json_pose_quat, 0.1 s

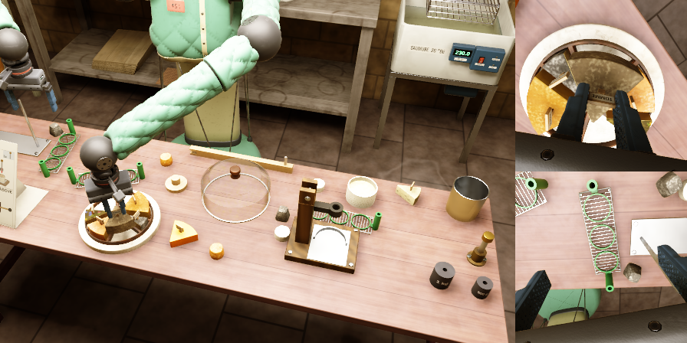R 608 -414 224, 0 0 -100, 0 -100 0, 110. L 915 -101 113, 0 0 -100, 42 -91 0, 26. Base. Camera 1754 325 1093, -72 -4 -69, -6 100 1
{"right": {"position": [0.608, -0.414, 0.224], "rotation": [0.001, -1.000, 0.000, 0.001], "gripper": 0.110}, "left": {"position": [0.915, -0.101, 0.113], "rotation": [0.000, -0.977, -0.214, 0.001], "gripper": 0.026}, "base": [0.000, 0.000, 0.000]}

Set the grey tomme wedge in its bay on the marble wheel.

{"right": {"position": [0.607, -0.414, 0.224], "rotation": [0.001, -1.000, -0.001, 0.001]}, "left": {"position": [0.915, -0.100, 0.110], "gripper": 0.024}}
